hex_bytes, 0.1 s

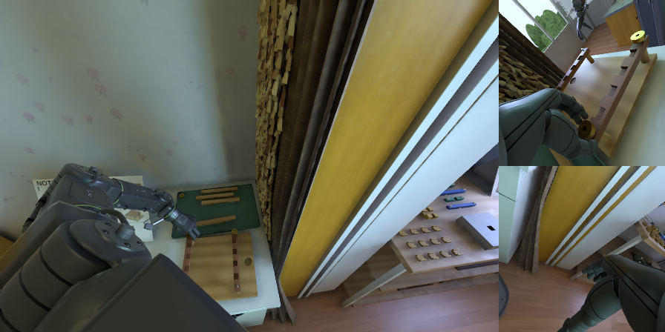R 312 863 -94, -3 100 -9, 31 10 94, 81, tips 13 -10 103, 18 89 104, 3 90 105, -11 90 102, -24 88 86. L -242 757 368, 0 100 0, -95 0 32, 32, tips 13 -17 105, 20 -61 105, 5 -61 105, -9 -33 54, -18 -32 49. Base. Head 35 45. Camera 1597, 0 70 71, 100 0 0

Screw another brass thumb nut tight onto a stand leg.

8008008008008008000008008008008008008008008008008008008008008008008058007FB8197FE6389B380080080080080080080080080080080080080380780D800800800800800
